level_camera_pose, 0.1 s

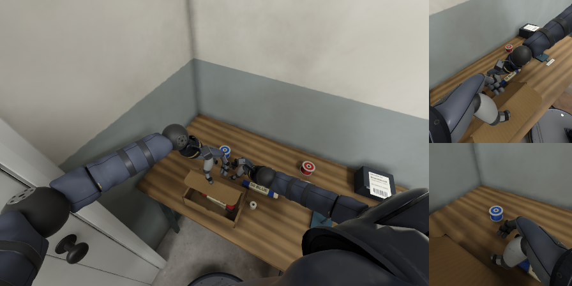R 80 740 450, -58 81 6, 22 8 97, 44, tips 15 17 124, 24 76 125, 6 76 125, -10 40 66, -21 39 60. L 10 575 335, 16 91 -37, -71 -15 -69, 44, tips 15 -17 125, 24 -76 125, 6 -76 125, -10 -41 66, -22 -39 59. Base. Head -24 50. Camera 802, 0 77 64, 100 0 0
R520685363442581506522508597044t500500500i500500500m500500500r500500500l500500500 L503644334516591463429485431044t500500500i500500500m500500500r500500500l500500500 B500500500 E500500

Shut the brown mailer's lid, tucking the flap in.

R520685362442581506522508597044t500501500 L503644333517591463428485432044i499501501
